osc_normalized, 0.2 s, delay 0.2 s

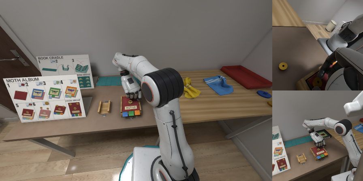R 488 203 56, 1 1 -100, -79 -61 -1, 11, tips 24 44 154, 25 90 156, 9 63 90, -14 59 81, -32 59 73. Base. Camera 23 162 594, 71 4 -70, 6 -100 0

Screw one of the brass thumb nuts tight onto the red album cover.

[-0.002, -0.006, 0.002, 0.002, -0.006, 0.672, 0.82, 0.000, 0.000, 0.000, 0.000, 0.007, 0.000, 0.000, -0.010, 0.042, 0.001, -0.007, 0.028, 0.003, -0.006, 0.022, 0.000, 0.000, 0.000]
